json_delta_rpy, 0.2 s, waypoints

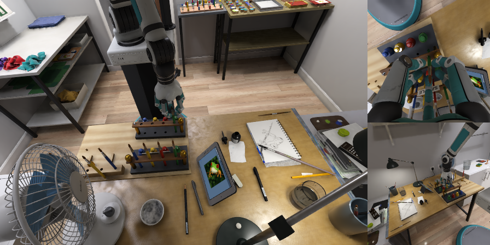R 467 188 171, 2 1 -100, 98 20 2, 31, tips 0 -24 146, 22 -7 146, 14 19 147, -14 19 146, -22 -7 147. Base. Camera 964 244 668, -65 -2 -76, 6 100 -7

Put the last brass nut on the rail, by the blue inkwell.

{"arm": {"position": {"x": -0.1, "y": -0.4, "z": 32.2}, "rotation": {"roll": 0.0, "pitch": 0.1, "yaw": 0.0}, "grip": 0.20, "thumb": {"thumb_x": 0.0, "thumb_y": -0.3, "thumb_z": 0.0}, "index": {"index_x": 0.4, "index_y": 0.0, "index_z": 0.0}, "middle": {"middle_x": 0.2, "middle_y": 0.4, "middle_z": 0.0}, "ring": {"ring_x": -0.2, "ring_y": 0.4, "ring_z": 0.0}, "little": {"little_x": -0.5, "little_y": 0.0, "little_z": 0.0}}, "base": {"forward": 0.1, "left": 0.0, "turn_left": 0.0}}
